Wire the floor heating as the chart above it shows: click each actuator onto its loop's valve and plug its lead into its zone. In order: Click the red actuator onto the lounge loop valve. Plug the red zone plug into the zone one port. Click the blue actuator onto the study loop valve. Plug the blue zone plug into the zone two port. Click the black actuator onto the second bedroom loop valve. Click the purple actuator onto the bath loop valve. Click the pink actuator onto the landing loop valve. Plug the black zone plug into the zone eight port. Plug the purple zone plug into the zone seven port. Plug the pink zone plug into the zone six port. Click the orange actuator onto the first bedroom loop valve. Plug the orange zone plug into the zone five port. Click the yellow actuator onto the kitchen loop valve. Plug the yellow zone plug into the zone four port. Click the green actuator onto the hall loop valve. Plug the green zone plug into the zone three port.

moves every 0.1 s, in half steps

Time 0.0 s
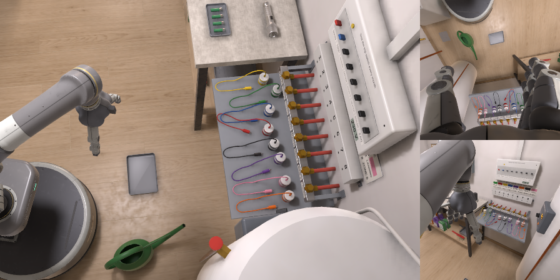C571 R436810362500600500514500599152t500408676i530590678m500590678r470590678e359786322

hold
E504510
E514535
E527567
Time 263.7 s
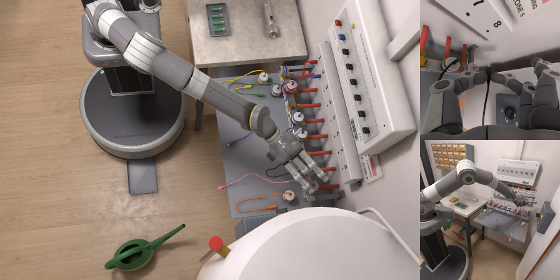C571 R611833332574548452505426433006t500482658i530594676m500511661r470595676e474759398

R566508499493488498500e543542497
R555510502496492498500e541538501
R545510503496496498500e535530506
R524504499
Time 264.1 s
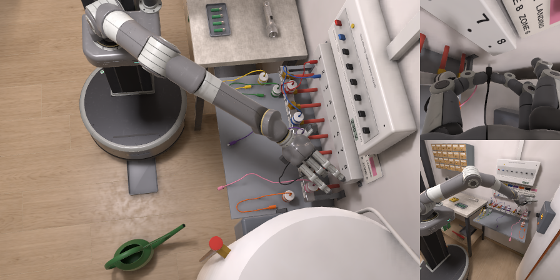C571 R622835333577546455508423436006t500482658i530594676m500511661r470595676e483766399

Rt500518488i500499500m500471478r500499500
R500498500t500518489m500471479
Rt500515491i500496502m500476483r500496502
Rt500512494i500495502m500481488r500494502
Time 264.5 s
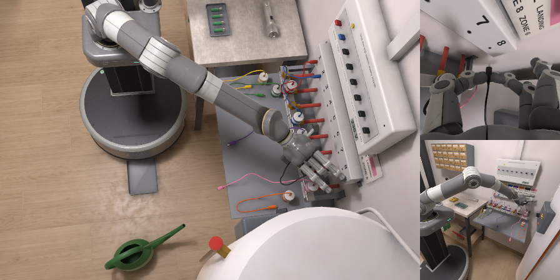C571 R622835333577546455508423436006t500482658i530592677m500511661r470592677e484766399

Rt500510495i500497501m500483490r500497501
Rt500510494i500501500r500501500
Ri500503499r500504499
R502500499500498500500
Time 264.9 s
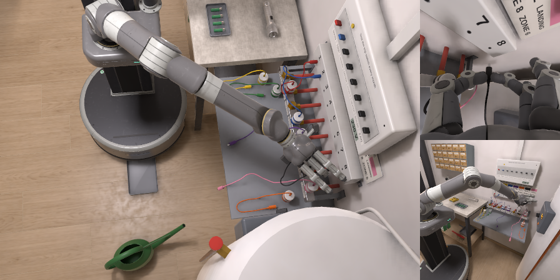C571 R622835332577545455508423436006t500482658i530592677m500511661r470593677e484767399

R511500501i500502499r500502499
R522500503
R531502506
R533500507
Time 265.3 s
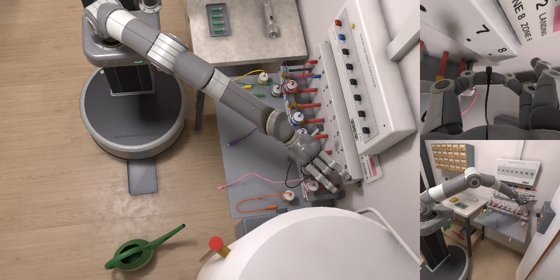C571 R627835333577546456508424436006t500482658i530593677m500511661r470594677e490768403

R528498503
R520496502
R510498500
Re504504502
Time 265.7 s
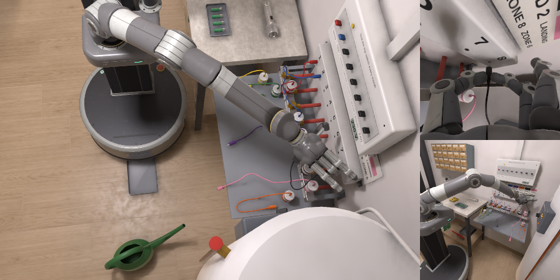C571 R631835333577545455508423436006t500482658i530594677m500511661r470594677e495770407

hold
hold
hold
R503498500
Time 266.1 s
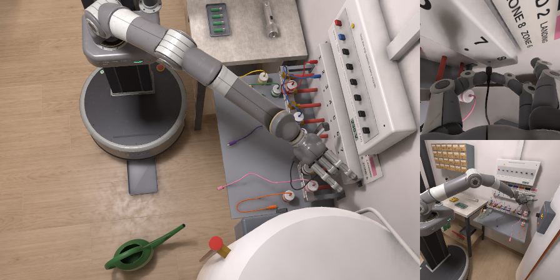C571 R631835333577545455508423436006t500482658i530594677m500511661r470594677e495770407

R508498501
R511498501
R508500501
R506498501
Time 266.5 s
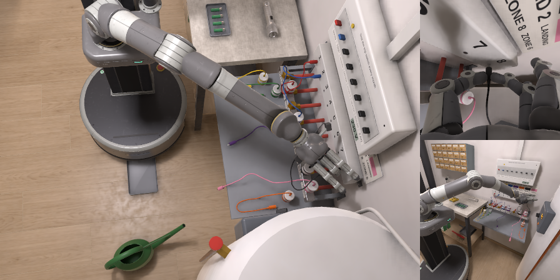C571 R633835333577546455508423436006t500482658i530594677m500511661r470594677e495772405

Rt500512493i500501500m500480487
Rt500514492m500477485
R504498502t500516490m500475482
Rt500517489m500472479
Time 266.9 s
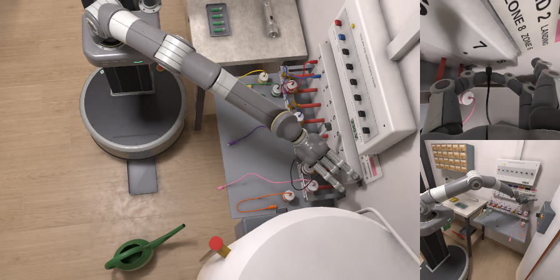C571 R633835333577546455508423436006t500482658i530595676m500511661r470594677e495772405

Rt500519487m500469476
Rt500520487m500468475
hold
R506500501
R504502499
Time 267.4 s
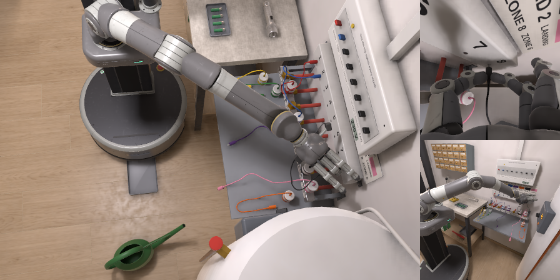C571 R633835333577546455508423436006t500482658i530595676m500511661r470594677e495773405

hold
R504500502
hold
hold
